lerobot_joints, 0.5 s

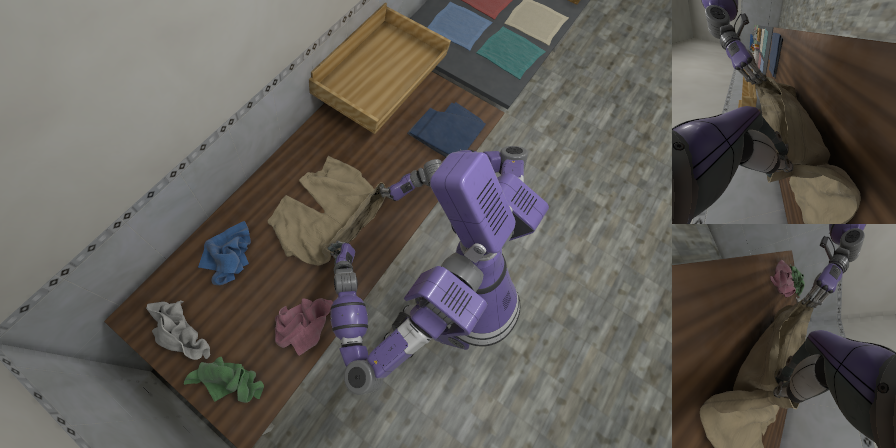R joints 33 66 -38 128 55 -33 -52, 433 -166 164, 69 0 -72, 3 100 2, 0, tips 15 40 125, 23 52 126, 4 48 125, -12 44 120. L joints 28 64 -32 128 58 -36 -56, 432 166 165, 69 0 -72, -2 100 -2, 0, tips 14 -43 125, 22 -52 126, 3 -49 126, -12 -45 120. Torso joints 494. Base. Camera 133 588 1583, 24 -33 -91, -79 -61 2
{"right_j1.pos": 32.6, "right_j2.pos": 66.4, "right_j3.pos": -37.7, "right_j4.pos": 127.8, "right_j5.pos": 55.4, "right_j6.pos": -32.7, "right_j7.pos": -52.2, "right_grip.pos": 0, "right_thumb_x.pos": 15.4, "right_thumb_y.pos": 40.0, "right_thumb_z.pos": 125.2, "right_index_x.pos": 22.5, "right_index_y.pos": 52.4, "right_index_z.pos": 126.3, "right_middle_x.pos": 3.7, "right_middle_y.pos": 48.4, "right_middle_z.pos": 124.9, "right_ring_x.pos": -12.1, "right_ring_y.pos": 43.9, "right_ring_z.pos": 119.8, "left_j1.pos": 28.4, "left_j2.pos": 63.9, "left_j3.pos": -31.8, "left_j4.pos": 127.7, "left_j5.pos": 58.2, "left_j6.pos": -35.9, "left_j7.pos": -56.5, "left_grip.pos": 0, "left_thumb_x.pos": 14.4, "left_thumb_y.pos": -42.7, "left_thumb_z.pos": 125.3, "left_index_x.pos": 22.2, "left_index_y.pos": -52.4, "left_index_z.pos": 126.3, "left_middle_x.pos": 2.5, "left_middle_y.pos": -48.8, "left_middle_z.pos": 125.6, "left_ring_x.pos": -11.6, "left_ring_y.pos": -45.1, "left_ring_z.pos": 120.2, "t1.pos": 493.8, "forward.pos": 0.0, "left.pos": 0.0, "turn_left.pos": 0.0}

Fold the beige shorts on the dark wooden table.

{"right_j1.pos": 9.1, "right_j2.pos": 66.2, "right_j3.pos": -33.9, "right_j4.pos": 128.9, "right_j5.pos": 32.6, "right_j6.pos": -20.2, "right_j7.pos": -45.0, "right_grip.pos": 0, "right_thumb_x.pos": 18.7, "right_thumb_y.pos": 74.2, "right_thumb_z.pos": 108.3, "right_index_x.pos": 18.4, "right_index_y.pos": 29.9, "right_index_z.pos": 116.1, "right_middle_x.pos": 4.3, "right_middle_y.pos": 41.6, "right_middle_z.pos": 120.1, "right_ring_x.pos": -11.9, "right_ring_y.pos": 44.0, "right_ring_z.pos": 119.4, "left_j1.pos": 6.2, "left_j2.pos": 63.9, "left_j3.pos": -29.5, "left_j4.pos": 129.1, "left_j5.pos": 38.6, "left_j6.pos": -22.4, "left_j7.pos": -52.0, "left_grip.pos": 0, "left_thumb_x.pos": 18.7, "left_thumb_y.pos": -77.7, "left_thumb_z.pos": 108.2, "left_index_x.pos": 18.5, "left_index_y.pos": -28.8, "left_index_z.pos": 114.8, "left_middle_x.pos": 4.7, "left_middle_y.pos": -39.4, "left_middle_z.pos": 120.6, "left_ring_x.pos": -11.5, "left_ring_y.pos": -44.2, "left_ring_z.pos": 119.7, "t1.pos": 493.8, "forward.pos": -0.1, "left.pos": -0.1, "turn_left.pos": 0.0}
